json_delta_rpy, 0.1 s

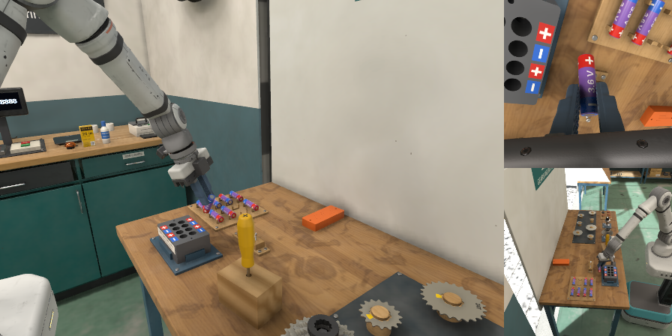R 519 310 121, 34 -3 -94, 78 57 26, 17. Camera 320 -433 446, 39 87 -31, 91 -42 -3

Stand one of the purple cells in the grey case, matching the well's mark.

{"arm": {"position": {"x": -13.7, "y": -9.8, "z": 2.2}, "rotation": {"roll": -7.9, "pitch": -2.8, "yaw": 3.2}, "grip": 0.00}}
